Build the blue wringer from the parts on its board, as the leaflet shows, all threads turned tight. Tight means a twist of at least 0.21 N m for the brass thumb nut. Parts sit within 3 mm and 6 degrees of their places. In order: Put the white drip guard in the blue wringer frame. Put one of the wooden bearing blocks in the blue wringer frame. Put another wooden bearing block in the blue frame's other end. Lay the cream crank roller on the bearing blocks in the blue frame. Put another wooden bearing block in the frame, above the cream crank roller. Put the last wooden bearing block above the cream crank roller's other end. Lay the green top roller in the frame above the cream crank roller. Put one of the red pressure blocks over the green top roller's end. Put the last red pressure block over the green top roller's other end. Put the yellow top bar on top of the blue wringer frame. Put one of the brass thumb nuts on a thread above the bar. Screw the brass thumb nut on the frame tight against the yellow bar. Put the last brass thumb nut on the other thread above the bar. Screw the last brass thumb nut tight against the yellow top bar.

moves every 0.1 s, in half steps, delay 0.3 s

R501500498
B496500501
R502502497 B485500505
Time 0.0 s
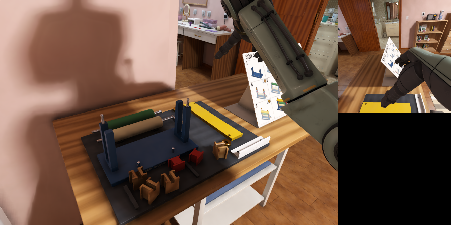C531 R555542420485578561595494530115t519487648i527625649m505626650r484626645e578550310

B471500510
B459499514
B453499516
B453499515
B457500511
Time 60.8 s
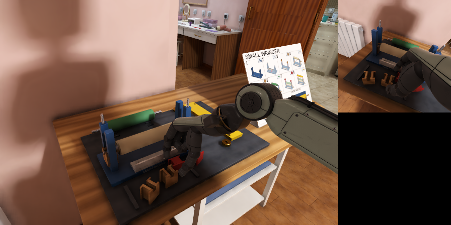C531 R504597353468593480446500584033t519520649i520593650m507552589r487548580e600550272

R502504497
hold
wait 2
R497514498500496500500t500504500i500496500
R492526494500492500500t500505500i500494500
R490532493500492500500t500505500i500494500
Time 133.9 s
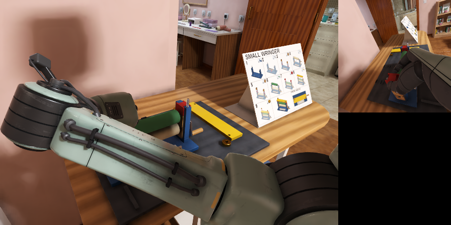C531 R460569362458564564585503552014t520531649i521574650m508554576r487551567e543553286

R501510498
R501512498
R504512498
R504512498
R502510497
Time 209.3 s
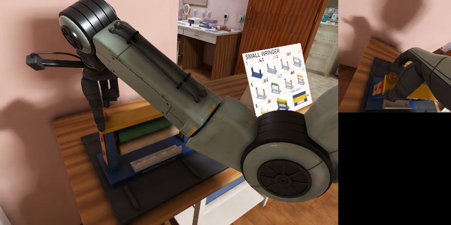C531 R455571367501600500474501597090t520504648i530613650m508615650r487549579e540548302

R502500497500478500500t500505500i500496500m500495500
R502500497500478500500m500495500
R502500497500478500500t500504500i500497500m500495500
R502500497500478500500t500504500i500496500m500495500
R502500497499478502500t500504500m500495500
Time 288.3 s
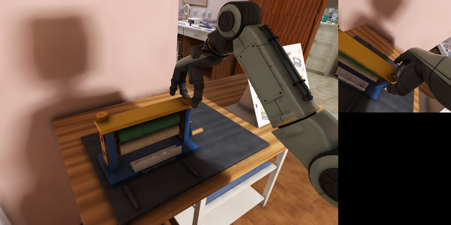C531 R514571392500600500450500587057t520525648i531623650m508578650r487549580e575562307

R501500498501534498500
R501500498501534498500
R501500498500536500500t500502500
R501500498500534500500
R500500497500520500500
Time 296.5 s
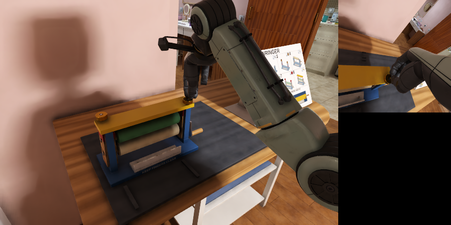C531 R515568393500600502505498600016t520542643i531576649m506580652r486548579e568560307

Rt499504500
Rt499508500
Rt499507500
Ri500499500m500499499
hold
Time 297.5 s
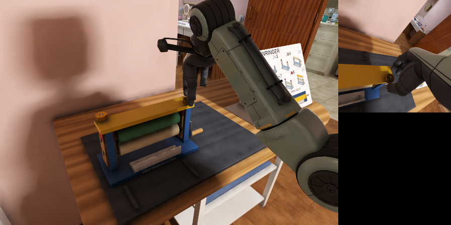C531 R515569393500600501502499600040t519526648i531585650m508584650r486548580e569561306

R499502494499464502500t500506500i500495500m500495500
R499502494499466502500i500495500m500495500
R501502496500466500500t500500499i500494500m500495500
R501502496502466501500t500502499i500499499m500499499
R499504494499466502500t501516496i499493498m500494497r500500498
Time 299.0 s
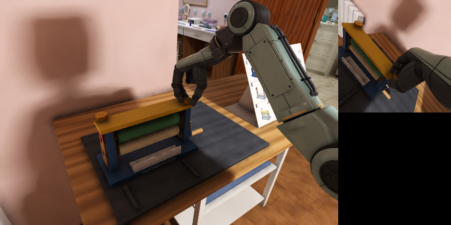C531 R514570391499600502422498562018t522537648i530575650m506574649r486549572e578561310

R494504491498506499500
R494504491500508500500
R494504491500512500500t498532487r500502499
R496504492499520502500
R495504494499528502500
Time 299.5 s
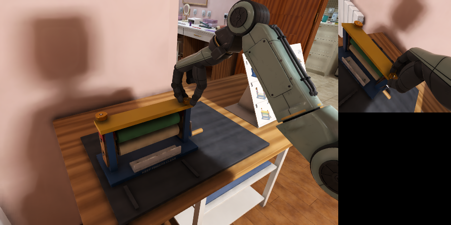C531 R513570391499600501424499565018t521537648i531575649m507574649r486550569e577562309

R495504494500532500500
R495504494500534500500t502532488i498485495m500483493
R496504495500534500500
R496504495498534499500t507532488i498487495m500481492
R496504495498536499500
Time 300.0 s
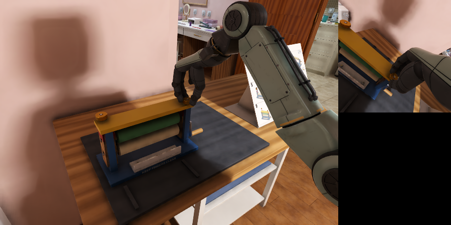C531 R513570391499600501441498581019t516537648i531573649m507576650r486552568e576563306

R498504496500536500500
R498502496500534500500t510532488i497489496m500479491
R500502497500534500500
R500502497500536500500
R501502496498536499500t512532488
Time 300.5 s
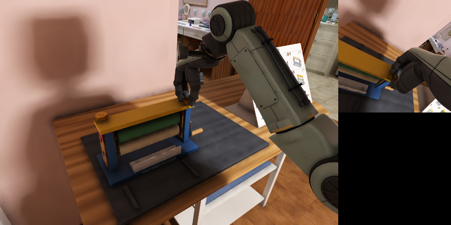C531 R513570391499600502469498595018t513537648i531571648m507578650r486552568e573562304

R502502497498534499500
R505502496500532500500t515532488m498477490
R505502496500520500500
hold
Rt517532488
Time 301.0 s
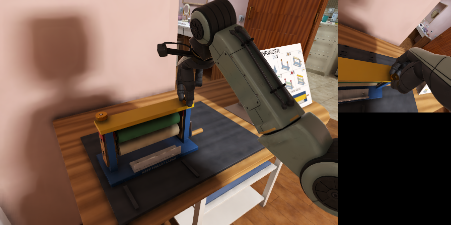C531 R512570391500600501499499600017t512538647i531569648m509579650r486552568e568561305

hold
Rt514526491i498492497m500482494
Rt513518496i498503502m500478488
Rt511495503i497523505m499473475r500499502
Rt506472504i494538504m499469453r500498506
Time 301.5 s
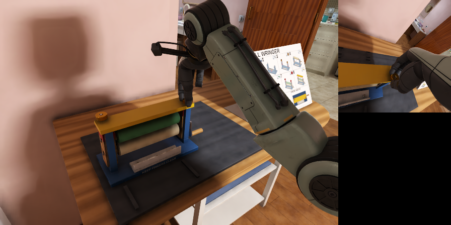C531 R512570391500600501503499600017t513538647i531570648m507579650r486552568e568561305

Rt500456500i494541500m499477447r500499506
R495502487t499463498i493536496m500480454r500497508
R495502489t501476497i494523495m501498482r500498507
Rt502488497m501499493
Ri498504499m500500494
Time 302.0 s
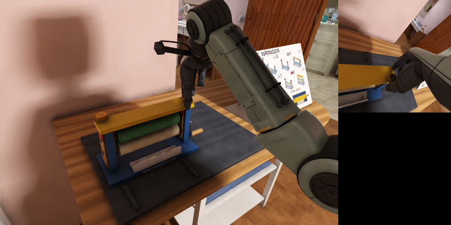C531 R513571391500600501505499600056t518505651i525610653m507552602r486550573e568561305

R506500502i499500500m500501496
R503494500
R501476496
R506460499500502503500
R520466507504506512500
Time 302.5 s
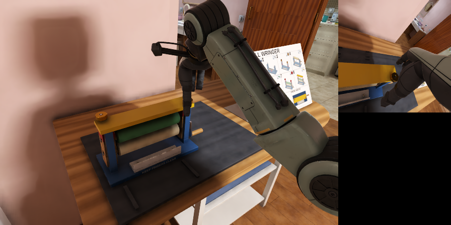C531 R512571391500600501505499600082t520488648i520625648m508553590r486548579e568561305

R534484514505510521500
R543516518506512526500
R549540520508514530500
R548552519510514531500
R546554518510514531500
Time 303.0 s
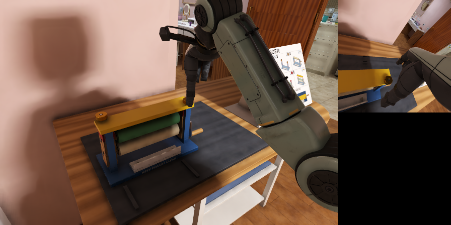C531 R516564393492600503509497600082t519487647i520625648m508553590r486548580e569561306

R546556518508514530500
R546558518508514530500
R543558518510514531500
R543558518510516531500
R543558518508516530500
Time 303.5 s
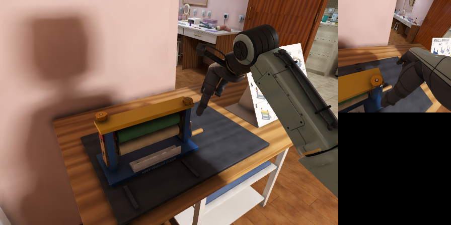C531 R528578400462592514525495597082t520487647i520625648m508553590r486548580e588568291

R539560518508514530500
R534562517509514529500
R528562515508514527500
R515558513508512523500
R502552511506510516500
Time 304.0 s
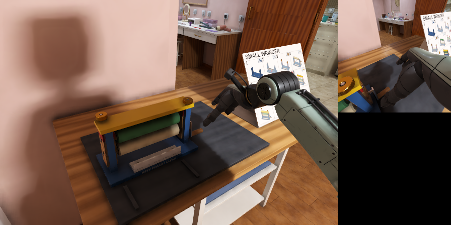C531 R538592406440576527538498592082t520487647i520625648m508553590r486548580e596570279

R489546509
R483536510
R486522512502500501500
R491512513
R492506514500500500500
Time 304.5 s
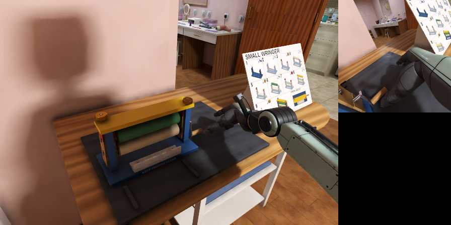C531 R538606410432564535546501589082t520487647i520625648m508553590r486548580e596570278

R492506514
R492506511
R494506508
hold
hold
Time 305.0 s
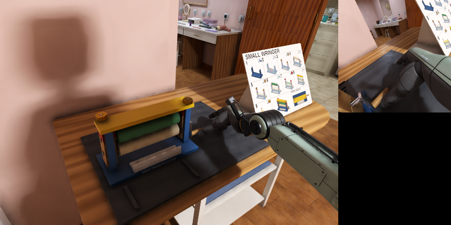C531 R535609414431564535546501589082t519487647i520625648m508553590r486548580e594569283

hold
R501502498
R503496495
R512478484
R524458473
R537436475
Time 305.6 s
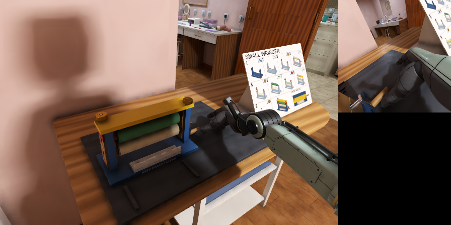C531 R535609415432564535546500589082t519487647i520625648m508553590r486548580e594569283

R548424488
R553420505
R553424518
R548432522
R541444519
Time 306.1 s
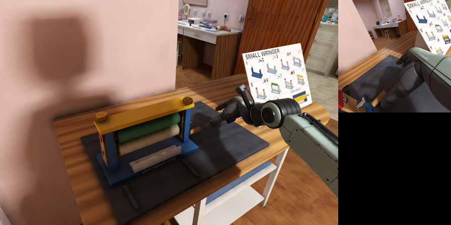C531 R543593411432564535546500589082t519487647i520625648m508553590r486548580e597570278

R532458513
R521472508
R511486505
hold
hold
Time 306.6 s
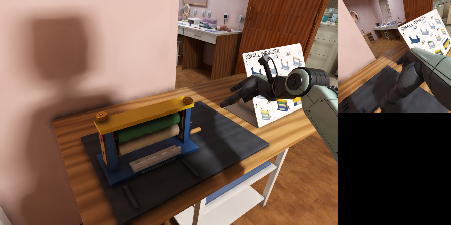C531 R554579416432564535546501589082t519487647i520625648m508553590r486548580e596570283

hold
hold
hold
R502502497
hold
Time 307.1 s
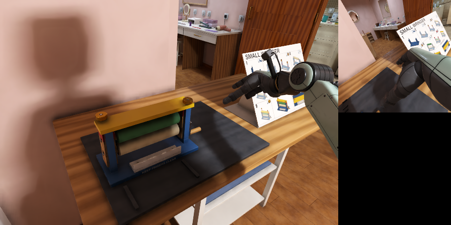C531 R555577417432564535546500589082t519487647i520625648m508553590r486548580e596569284

R502502497
hold
hold
hold
hold
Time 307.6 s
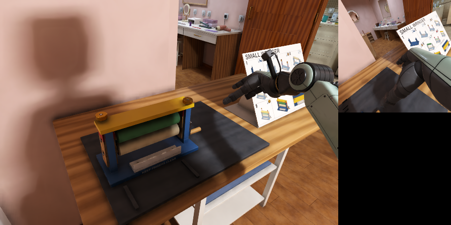C531 R555577416432564535546500589082t519487647i520625648m508553590r486548580e596569284

done
